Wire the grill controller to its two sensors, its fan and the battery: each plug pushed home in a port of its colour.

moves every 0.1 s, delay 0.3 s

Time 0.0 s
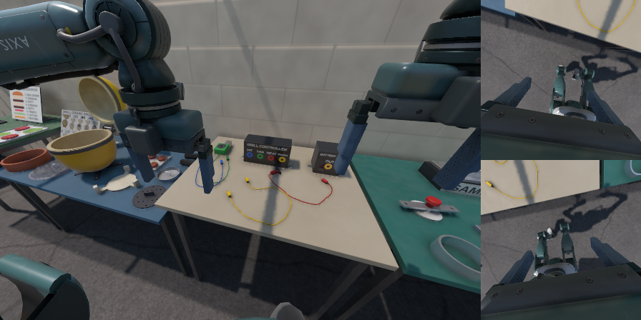C534 R550534292500600500597500476110e609492247 L472548304500600500597500477110e398506295 E514533

hold
B503499502
B513497506
B525495512
B537493517
B547491522
B555489526
B559489528
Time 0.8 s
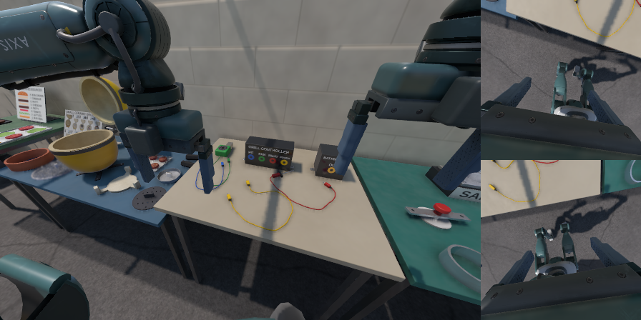C533 R550534292500600500597500476110e608492245 L472548305500600501597500477110e398506294 E514533

B561489529
B561489529
B559489528
B553490525
B545491522
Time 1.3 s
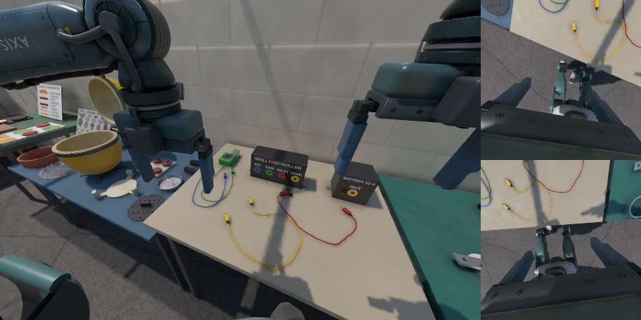C534 R550534292500600500597500476110e608492242 L472548304500600500597500477110e397506293 E514533

B535493517
B523495511
B511498505
hold
hold
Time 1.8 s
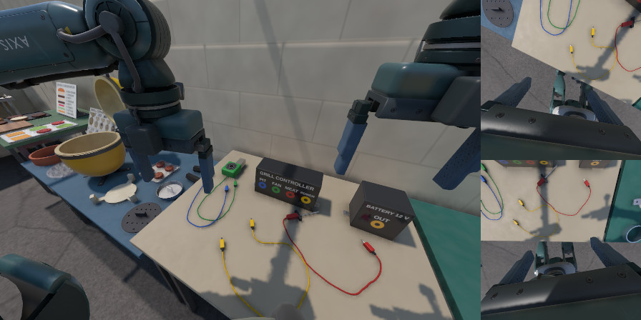C534 R550534291500600499597500476110e608492245 L472548304500600500597500477110e398506294 E514533

hold
hold
hold
hold
hold
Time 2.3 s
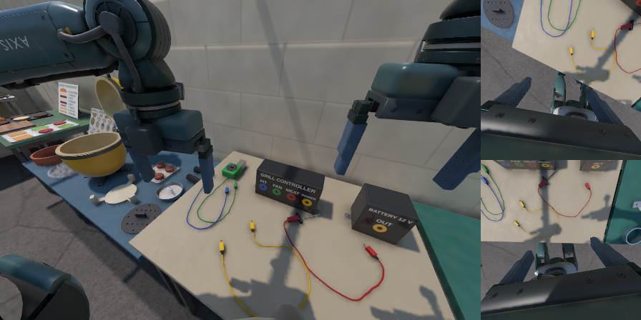C534 R550534291500600500597500476110e609492247 L472548304500600500597500477110e398506295 E514533

E488512
E464536
E439561
E430571
E443557
hold
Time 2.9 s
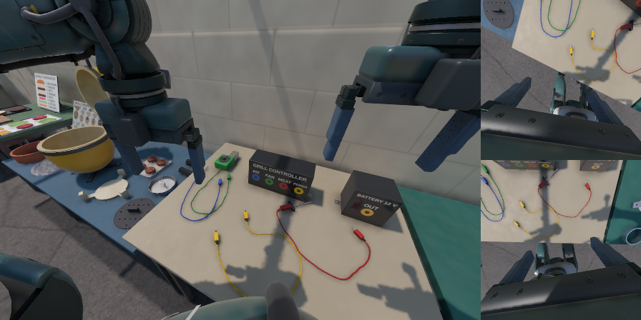C538 R545532296500600500599500484110e607490256 L466546303500600500599500485110e393504287 E509538

hold
hold
hold
hold
hold
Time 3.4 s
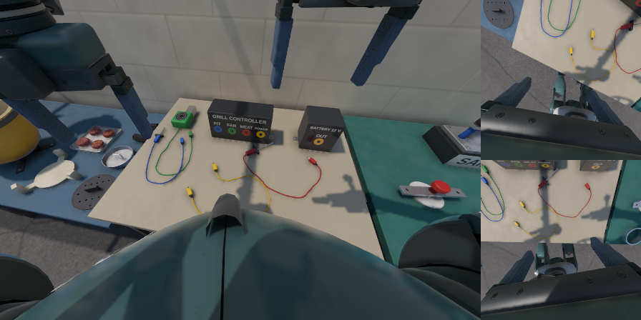C552 R528527308500600500600500507110e597485284 L450542296500600500600500509110e382499264 E496552

R501501501500500500460 L501501501500500500460
R505509504502498500460 L504509505502499500460
R510518508503496500460 L508518510504497500460
R515527514504495501460 L513527516505496501460
R519534518506494501460 L517533521506496501460
R522540519506493501460e523523497 L519537523507496500460e514501522
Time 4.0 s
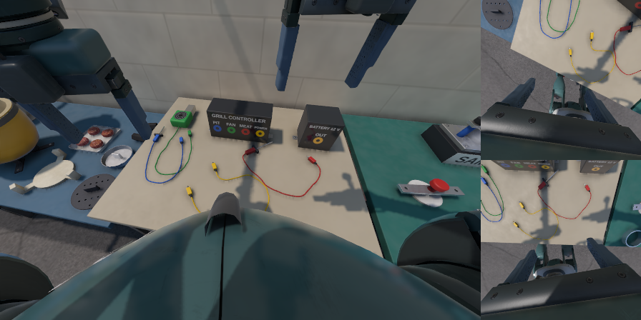C552 R529530309500600502600500510093e598486284 L451544297500600502600500510091e382499264 E496552

R523543520506493501460e524525496 L519539523507496500461e517501523
R524544521506493502500e523529495 L519541523507496501500
R524544521506493502500e523530494 L519542524507496501500
R524544521506494501500e521529493 L518541525507495501500
R523544520506494501500e518528492 L517540525507495501500
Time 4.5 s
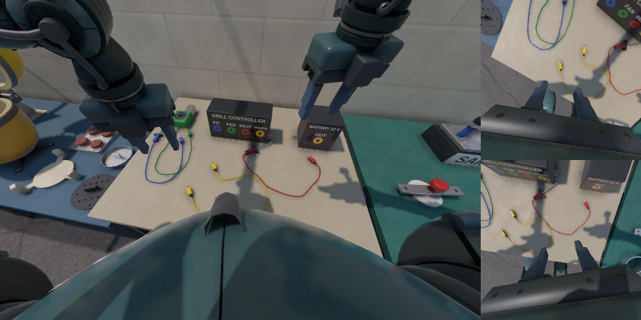C552 R540550319497599512598500522048e609498284 L460564309497599514598500518046e389500275 E496552

R523544520506493502500e517528490 L516541525507496501500
R523544520506493502500 L516540525507496501500
R523545520506494502500 L516541525506495501500
R522544520506494503500 L514541525506495501500
R522545520505493503500 L511539524507496502500
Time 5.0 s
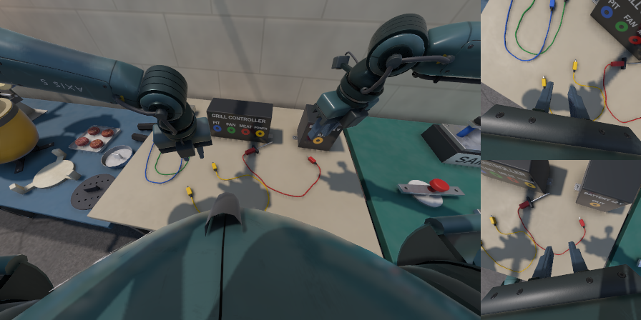C552 R553575330492597522594500534031e620514280 L469587322493596525597500525030e402506291 E496552

R522544519505494502500 L509535521507496502500
R519540517506494502500 L506526517507495502500
R515535514506493503500 L502518513506496502500
R510527510506493503500 L501509507504498501500
R506519506505494503500
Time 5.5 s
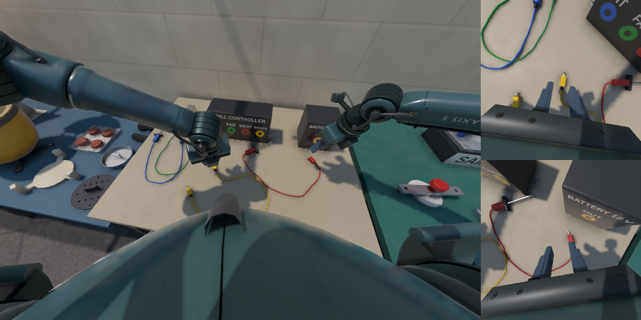C552 R565600341484594530589501546031e626527275 L476608334487593536594500533030e417518303 E496552

R502510503503497502500
hold
hold
hold
hold
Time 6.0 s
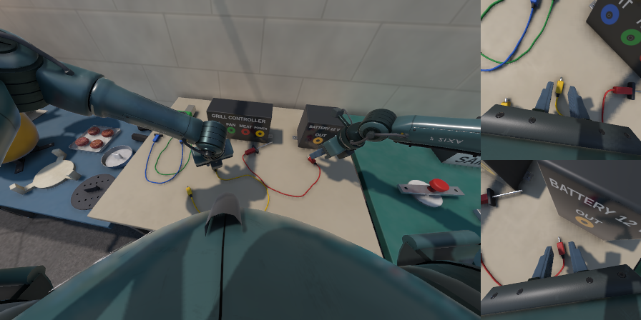C552 R569612345477591535584501554031e627532274 L476611337485590540593500536030e421522305 E496552

L500506501
L500512501
L500515501
L500514500
L500511500500499500500
L500508500
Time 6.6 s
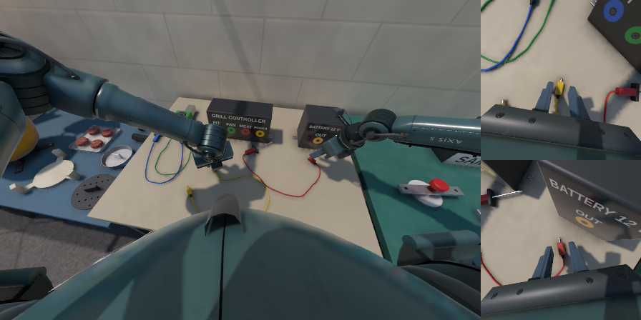C552 R569611345477591535584501554031e627532273 L476615337485590540593500536030e421524305 E496552

L500505500500500500500
hold
hold
hold
L500499500500500500470
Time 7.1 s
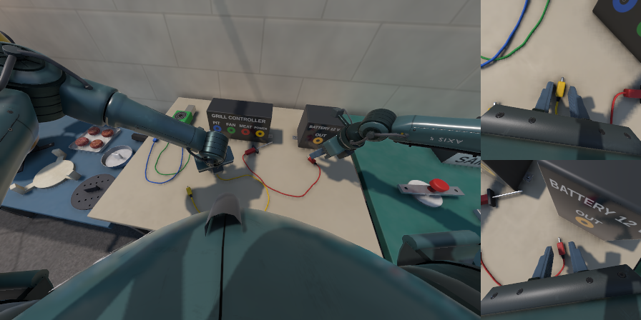C552 R569611345477591535584501554031e627532273 L476619337485591540593500536030e422527306 E496552

hold
hold
hold
hold
hold
L501495500500501500500
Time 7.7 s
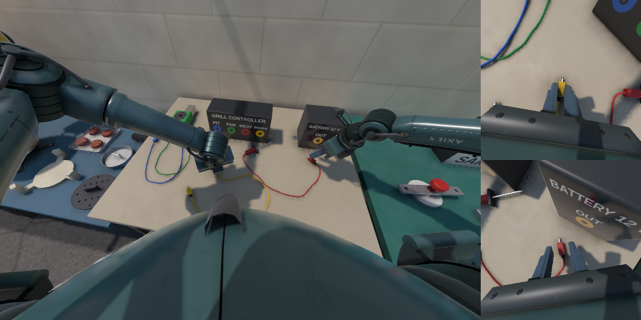C552 R569611345477591535584501554031e627532274 L476619337485591540593500536013e422527306 E496552

L503485501500504500500
L510477505500507500500
L520475510500509500500
L529478514500510500500e518487502
L534485516500510500500
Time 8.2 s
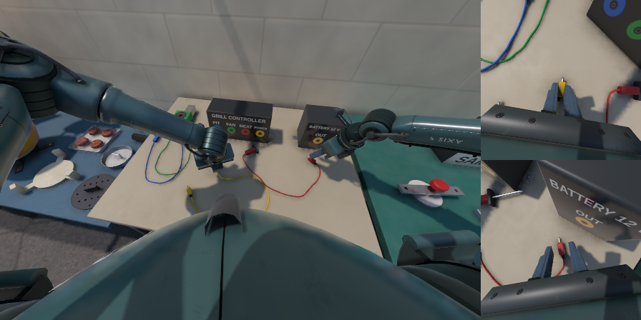C552 R569611345477591535584501554031e627532274 L477615338486591540595500533013e422525306 E496552

L536491518500510500500
R500500500 L536495518500511500500
L536498519500511500500
L536501520500511499500
L535503521500511499500
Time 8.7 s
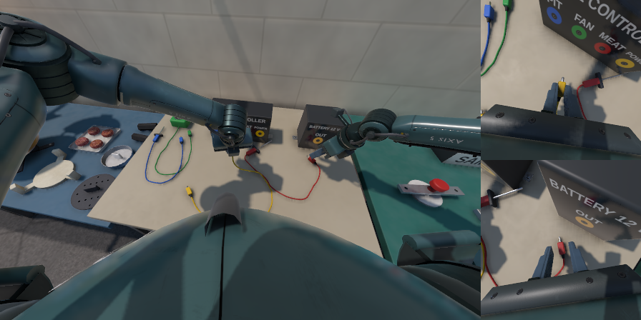C552 R569611345477591535584501554031e627532274 L494606346494591542599500514013e431520307 E496552

L534504522501511500500
L529505520501510500500
L521504518501510499500
L511503513500508499500
L503501506500504500500
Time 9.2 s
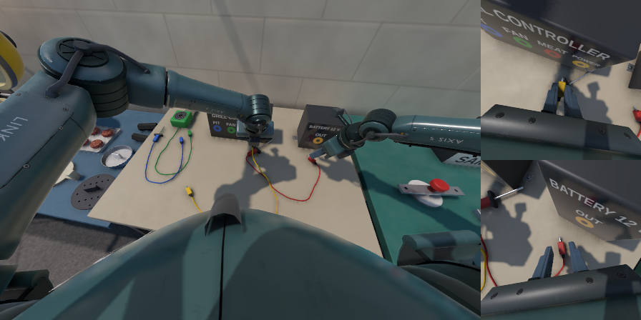C552 R569611345477591535584501554031e627532273 L514607357502591542600501493013e446527309 E496552

L500500501
hold
hold
L500500501
L501500504500501500500
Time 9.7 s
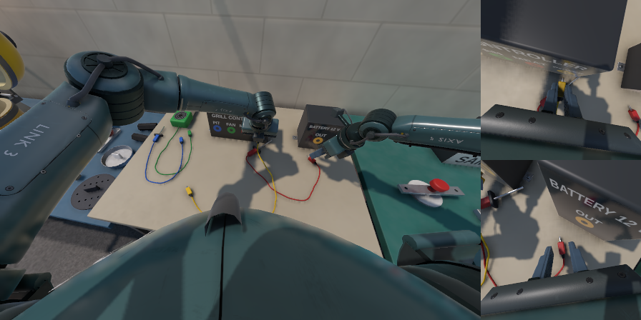C552 R569611345477591535584501554031e627532274 L518608362507591542599500484013e450531309 E496552

L503501508
L503501508
L502500507
L501500508
L502500512
L502500515503500499500
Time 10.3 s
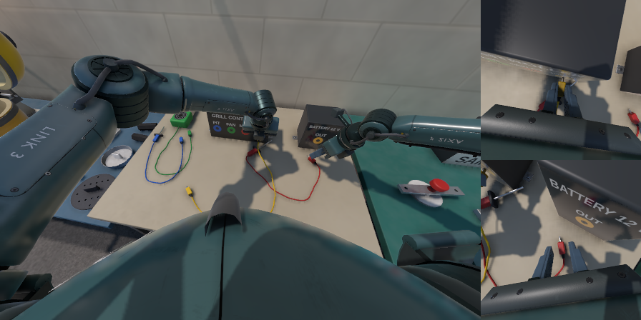C552 R569611345477591535584501554031e627532273 L519608364507591542599500483013e452532309 E496552

L502500519
L503500522505501499500
L503500525
L502501521505500498500
hold
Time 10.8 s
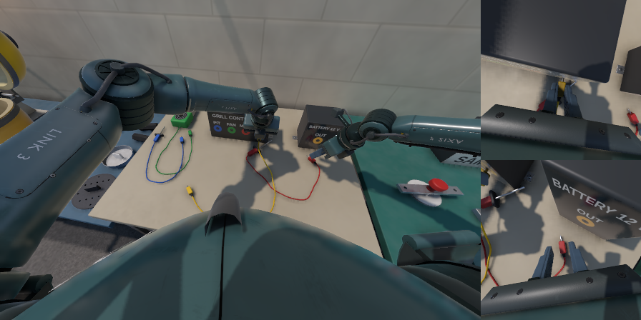C552 R569611345477591536584500554031e628532275 L520608365506592539599501483013e454533310 E496552

hold
R500508501499501500500 L501500512504500499500
R500514500499502500500 L500500505503500499500
R500517500 L500500502502500499500
R500515499 L500499499
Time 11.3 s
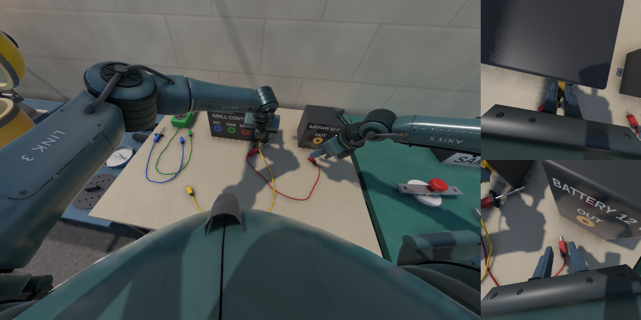C552 R569611345477591536584500554031e628532275 L520608367506591540599501483013e455534309 E496552

R500512500 L500499499
R500509500
hold
hold
hold
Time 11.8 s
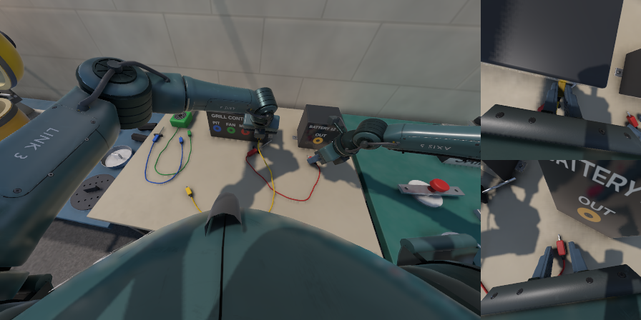C552 R569618344478591535585501553031e626534275 L519608366507591542599501483013e453533308 E496552

hold
hold
hold
R500499499
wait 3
R500500499500500500470 L500499498499500500517
hold
hold
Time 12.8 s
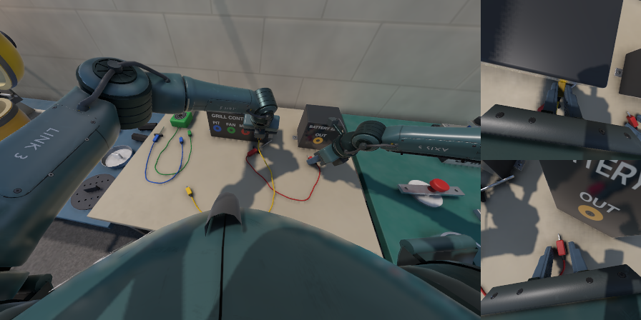C552 R569619344478591535585501553031e626534276 L520608366507590542599500483013e453533308 E496552

L499500500
hold
hold
R498495501500501500500 L496496498500499500500
R496486501500504500500 L490490495500496500500
R488477503500506499500 L479486494500494500500
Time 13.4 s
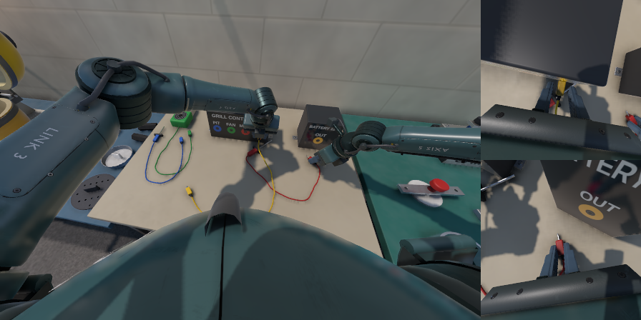C552 R569619344477591535585501553013e626534276 L519607366507591542599500483030e453533309 E496552

R477472505500509499500 L466487496500493500500
R466473506500511500500 L455491499500493500500
R461477507500511500500 L451495501500493500500
R459482508500511500500 L450498503500493500500e464489495
R457485509500511500500 L450501504500492500500
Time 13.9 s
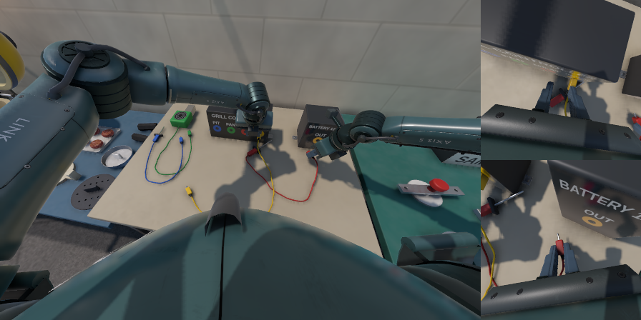C552 R563610345481591537590500544013e625532278 L510602364504591542600500491030e444527309 E496552

R456488509500511501500e465488536 L450502505500492500500
R455492509500511501500e461491535 L450504505500493500500
R455494510500511500500 L450504505500492500500
R454496510500511500500 L450505506500492501500
R455500511500511500500 L451507507500492501500
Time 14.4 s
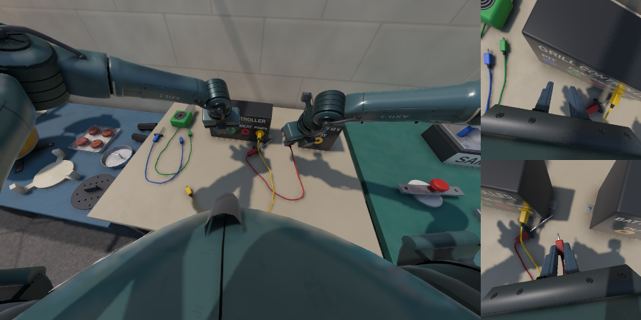C552 R540600350490591540597500525013e610526296 L483601365498590543600500505030e424522306 E496552

R456504512500511500500 L451509506500493500500
R458508512500511501500 L453510506500493500500
R463513513500511501500 L457511506500492500500
R475517512500511500500 L466512505500492500500
R487518510501511500500 L476513504500492500500
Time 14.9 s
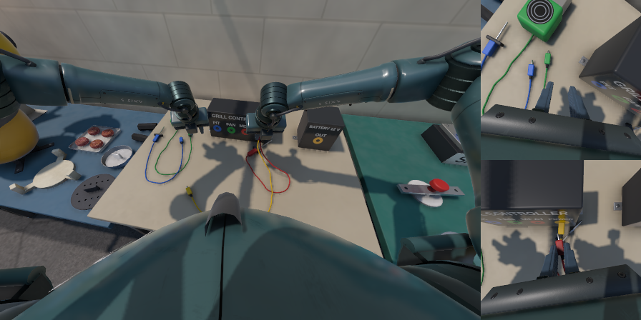C552 R516599356499591542600499503013e585527313 L455605368492590542598500519030e408523300 E496552

R495514506501508500500 L486510502500494500500
hold
R500501500
R501500500
hold
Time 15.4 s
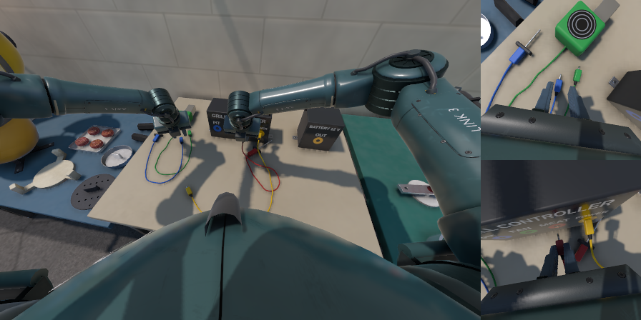C552 R504608361507591541599500484013e567533317 L439611371487590540595500532030e402527297 E496552

hold
hold
R500500501500501500500
hold
hold
hold
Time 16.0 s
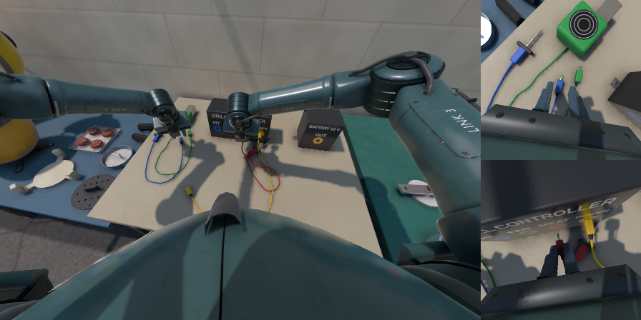C552 R504608361507591542599500483013e567533317 L438611371486590540594500533030e402527297 E496552

R501500502
R502500505
R502500507
R501500507
R501500506
R501500506
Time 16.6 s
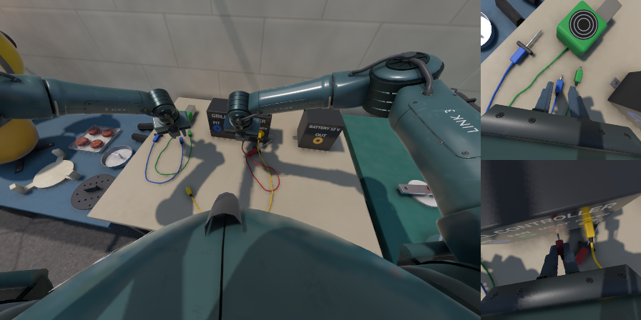C552 R504608363508591541598500483013e567533317 L438611371486590540594500533030e402527297 E496552

R501500506
R502501509
R502501510
R502501513
R503501515502500500500
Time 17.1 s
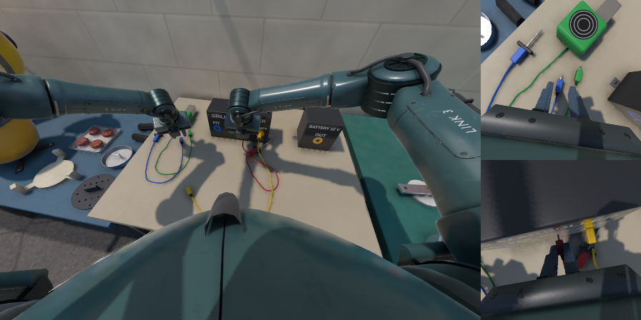C552 R505608366508591541598500482013e567534318 L438611371486590541594500533030e402527297 E496552

R503501516504500499500
R503501519
R504500521505500500500
hold
hold
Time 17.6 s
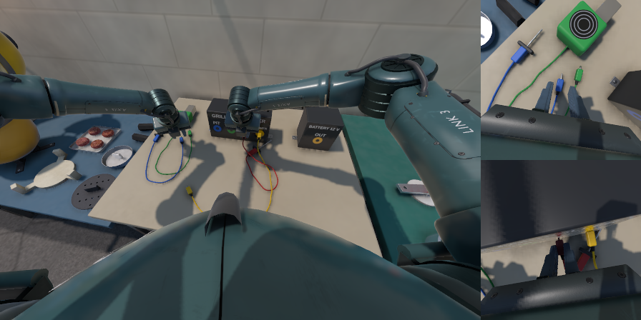C552 R505608368509591540598498482013e566534319 L438611371486590541594500533030e402527298 E496552

hold
hold
R503500520
R504500521
hold
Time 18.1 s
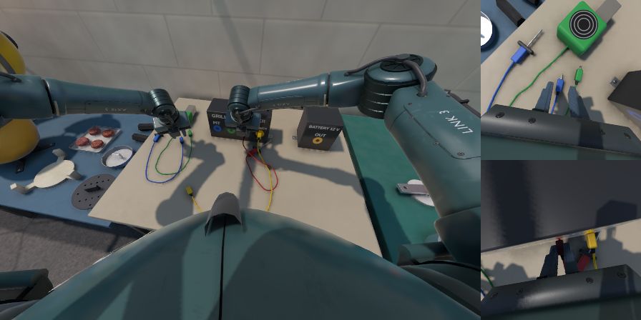C552 R505608369508591540598499482013e565534319 L438611371486590541594500533030e402527298 E496552

R504500520506499500500
hold
hold
R502500512504500500500 L498508504499501500500
R501500505503500501500 L497514505499502501500e503504502
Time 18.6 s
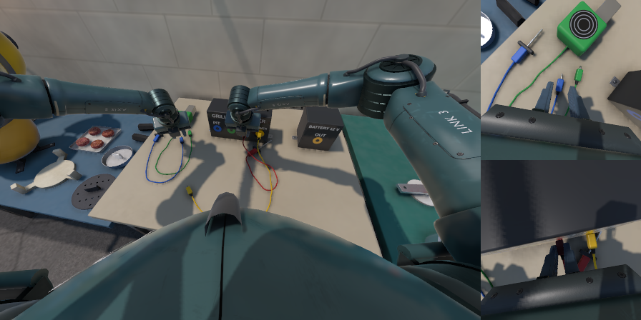C552 R505608369509591540598498483013e565534319 L438611371486590541594500533030e402527298 E496552

R500500501502500501500 L498517503e504506503
R500500498 L500515501500501500500e503505502
R500500498500500500500 L500512500e503504502
Re499497500 L500508500e500505500
L500504499e499505500
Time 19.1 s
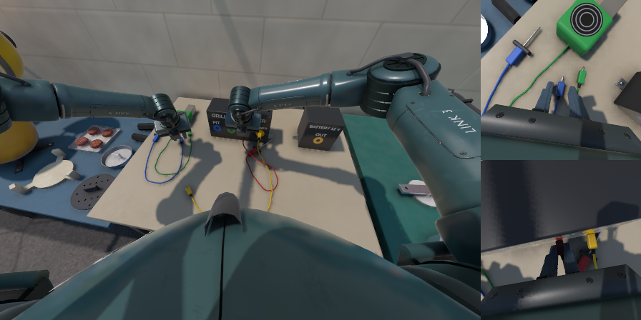C552 R505607368508591542598499483013e566534317 L438616371486591540595501531030e403529298 E496552

Le500500500
hold
hold
hold
hold
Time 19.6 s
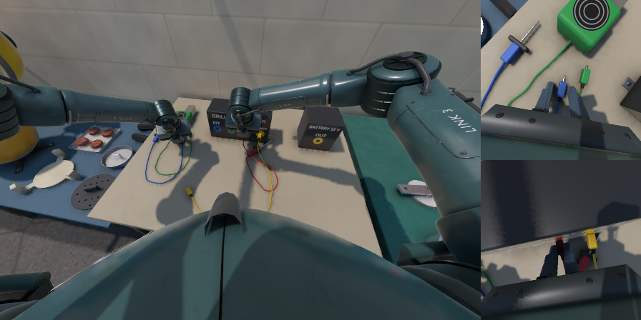C552 R505608368508590542598500483013e566533317 L438619371487590540595500531030e404531298 E496552

hold
hold
hold
R500500497499500500517 L500499499500500500470
hold
L500500500
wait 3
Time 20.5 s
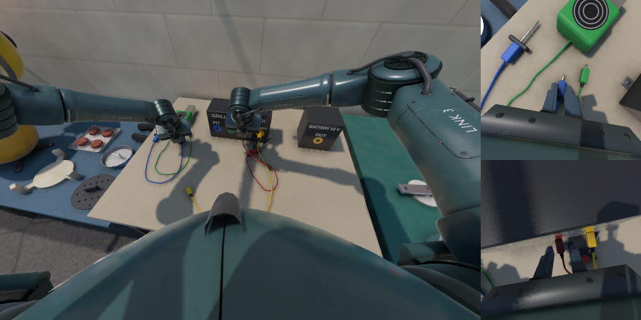C552 R505608367508591541599499483030e566533318 L438619371487590540595500530014e403531298 E496552

R498497496500499500500
R494490489500496500500
R487487481500493500500
R480488471500491500500
R474491464500489500500
R469494461500488500500
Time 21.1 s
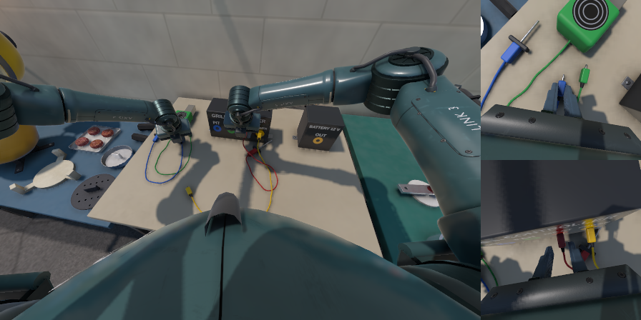C552 R503605364506591542599500487030e567532317 L438619371487590540595500531013e403531298 E496552

R467498460499488500500
R467501460499488500500
R466504460500488500500
R466506460500487500500
R466507460500487500500
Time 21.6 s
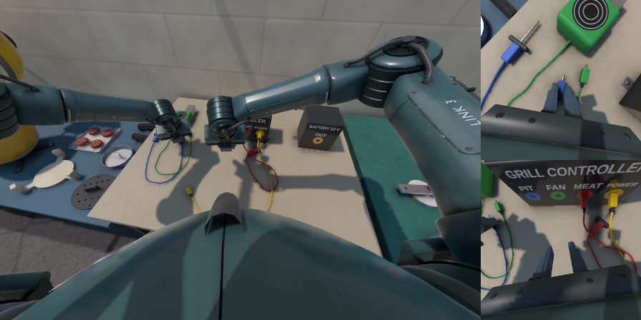C552 R488601344497591542600500508030e562528318 L438619371487590540595500531013e403531299 E496552

R466508461500488500500
R468510463499488500500
R470512467499488500500
R477514474500488500500
R484514482500488501500
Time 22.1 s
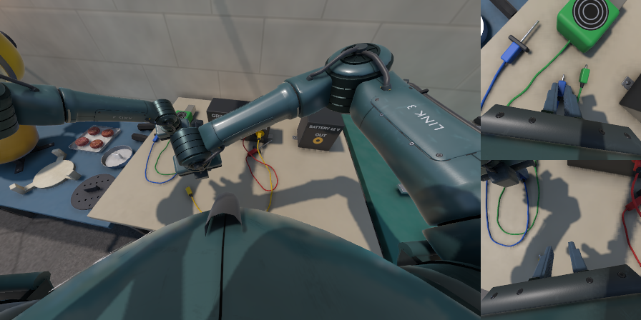C552 R469605322487591540595499531030e546531317 L438619371487590540595500531013e403531298 E496552

R491510490500491501500 L502495500500501500500
L506486499500503500500
R499501499500499500500 L514478497500507500500
R500500500 L524477495500510500500
L531479494500511500500
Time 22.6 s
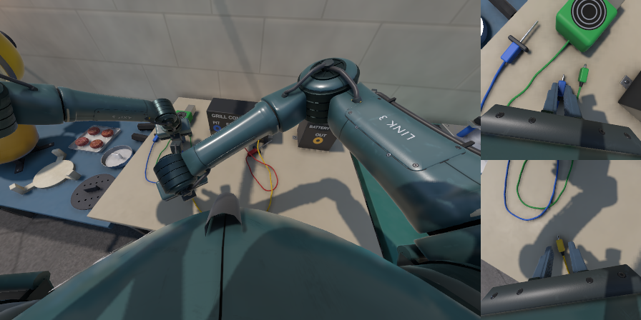C552 R459611311480591537587500549030e536535315 L438617371487591541596500529013e403530298 E496552

L535483493500511500500
L537487493500511500500
L537491493500512500500
L538495495500512500500
L539499498500512499500
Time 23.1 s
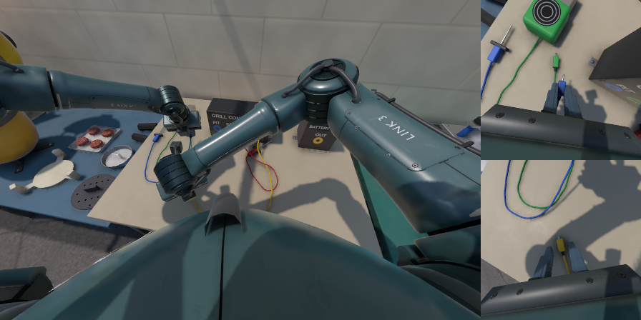C552 R459611311479591537587500550030e536535315 L454607368495590542599500511013e405524299 E496552

L534504501500511499500
L523509505500511500500
L513508506500509500500
hold
L500501501
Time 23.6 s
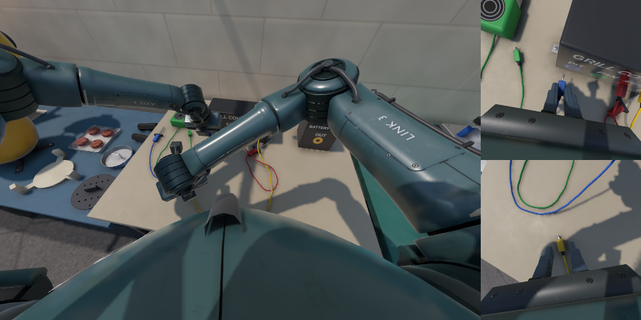C552 R459611311479591537587500549030e536535315 L473606367505591542599500489013e413524303 E496552

hold
L499500500500500500500
L500500502
L501500507
L501501509
L501501507
